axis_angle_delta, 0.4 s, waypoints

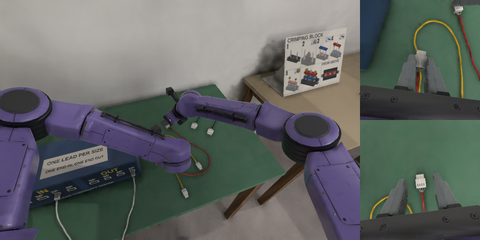R 631 98 52, 34 46 -82, 80 -60 0, 46. L 462 93 51, 50 28 -82, 49 -87 0, 19. Base. Camera 129 6 613, 67 5 -74, 8 -100 0

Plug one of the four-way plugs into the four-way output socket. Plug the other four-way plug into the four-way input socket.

right position: -0.2 0.1 -3.3; rotation: 0.00 0.01 -1.00 1.5; gripper: 3.0
left position: 0.0 0.0 0.0; gripper: 0.0
base: 0.0 0.0 0.0
